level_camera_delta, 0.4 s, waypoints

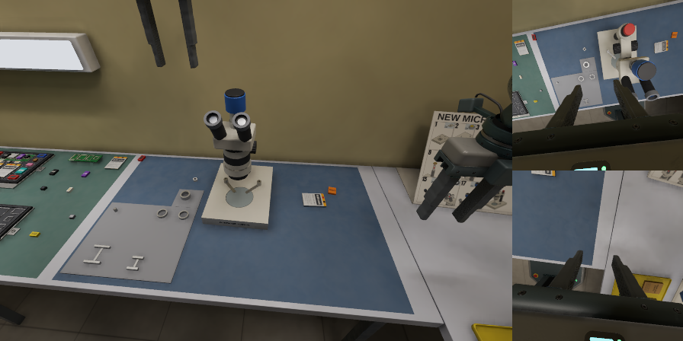R 377 366 289, 0 100 0, 100 0 -9, 60. L -173 142 531, 0 100 -1, 99 0 -11, 64. Base. Camera 580, 0 66 75, 100 0 0

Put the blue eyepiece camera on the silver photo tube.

R500500500 L453521504500500501500 B500500500
